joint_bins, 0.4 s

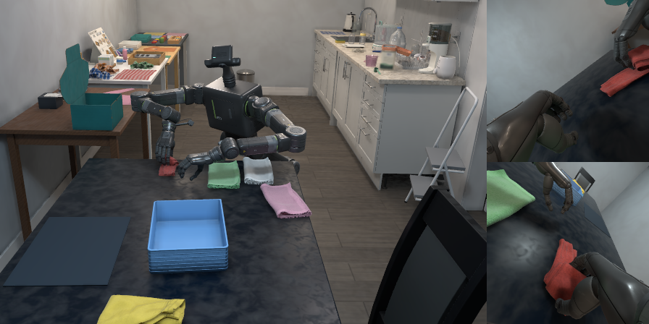R joints 101 31 -90 115 53 -66 58, 511 3 782, 5 3 -100, 83 55 5, 51, tips 15 14 124, 21 80 125, 4 80 126, -13 80 122, -27 82 109. L joints 82 66 -73 100 101 -26 -22, 613 238 807, 34 -30 -89, -66 60 -45, 30, tips 15 -24 124, 21 -69 125, 4 -69 125, -12 -69 122, -28 -71 109. Torso joints 132. Base. Camera 1905 1647 1632, -71 -60 -37, -65 76 2

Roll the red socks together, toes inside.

126 131 128 133 120 129 132 104 128 135 127 128 123 127 128 124 127 128 125 128 128 125 128 128 128 128 128 128 128 128 79 128 128 128 128 128 128 128 128 128 128 128 128 128 128 128 128 128 128 128
